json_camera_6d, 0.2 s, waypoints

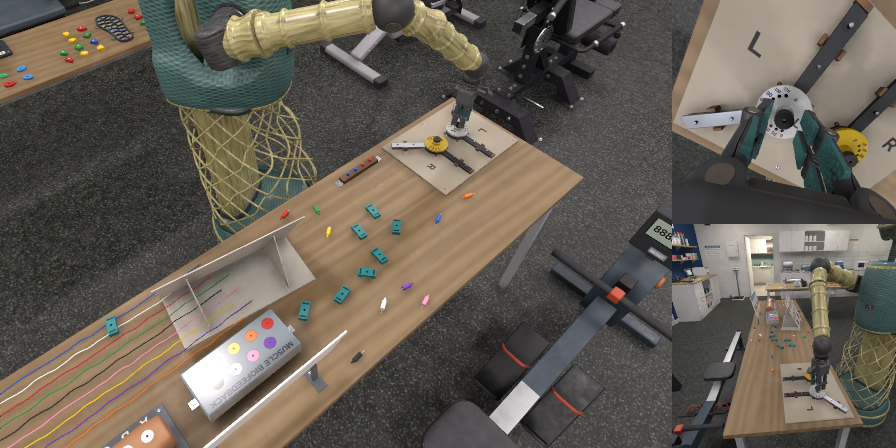R 473 -400 1765, -1 61 79, -51 68 -53, 38. Base. Camera 1232, 0 -61 -79
{"arm": {"position": [0.473, -0.400, 1.765], "rotation": [0.859, 0.409, -0.307, -0.512, 0.675, -0.531], "gripper": 0.038}, "base": [0.000, 0.000, 0.000]}

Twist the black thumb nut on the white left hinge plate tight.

{"arm": {"position": [0.473, -0.393, 1.775], "rotation": [0.859, 0.409, -0.308, -0.512, 0.676, -0.531], "gripper": 0.038}, "base": [0.000, 0.000, 0.000]}
